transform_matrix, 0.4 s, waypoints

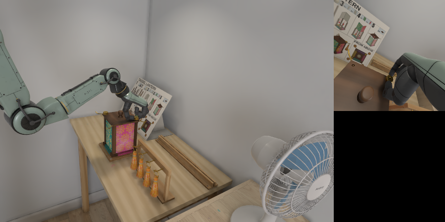R 593 220 192, 4 1 -100, 100 2 4, 8, tips 22 36 128, 24 73 131, 8 54 76, -13 51 68. Base. Camera 340 -715 660, 37 84 -39, 93 -36 10
matrix: -0.018 0.999 0.043 0.593 1.000 0.018 0.005 0.220 0.005 0.043 -0.999 0.192; gripper: 0.008; thumb: 0.022 0.036 0.128; index: 0.024 0.073 0.131; middle: 0.008 0.054 0.076; ring: -0.013 0.051 0.068
base: 0.000 0.000 0.000

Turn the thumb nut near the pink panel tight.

matrix: 0.243 0.969 0.049 0.592 0.970 -0.243 -0.010 0.220 0.002 0.050 -0.999 0.192; gripper: 0.009; thumb: 0.022 0.035 0.128; index: 0.024 0.074 0.131
